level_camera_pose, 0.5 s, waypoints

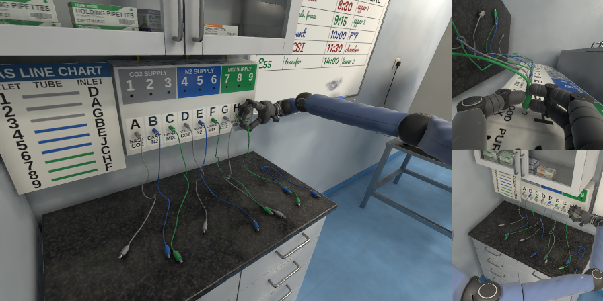R 86 344 948, -86 8 -51, -2 -99 -12, 5, tips 0 -16 159, 15 11 160, -15 13 161. Base. Camera 644, 3 47 88, 100 -7 0
R521586487414508449498401488005t500500500i500500500m500500500 B500500500

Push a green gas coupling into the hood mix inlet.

R520586488414508449498401488000t500519488i500485491m500483490
